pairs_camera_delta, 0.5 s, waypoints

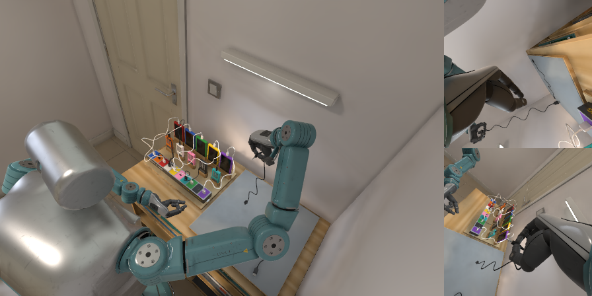R 123 26 790, 1 62 78, -55 -65 52, 0, tips 18 36 106, 19 53 108, 6 45 63. L -166 242 991, 87 -11 49, -43 -65 62, 0, tips 16 -38 124, 16 -56 125, 7 -43 74. Base. Camera 1843, 9 -70 -71

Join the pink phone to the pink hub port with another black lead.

R: position x=-86 y=-4 z=-51 rotation rx=+3.9 ry=-3.7 rz=-10.2 grip=+1 thumb thumb_x=+4 thumb_y=+23 thumb_z=-15 index index_x=+5 index_y=-21 index_z=-18 middle middle_x=+0 middle_y=+0 middle_z=+0 | L: position x=+14 y=+21 z=+0 rotation rx=+2.4 ry=+5.3 rz=-1.0 index index_x=+0 index_y=+1 index_z=+0 middle middle_x=+0 middle_y=+0 middle_z=-1 | base forward=+0 left=+0 turn_left=+0.0
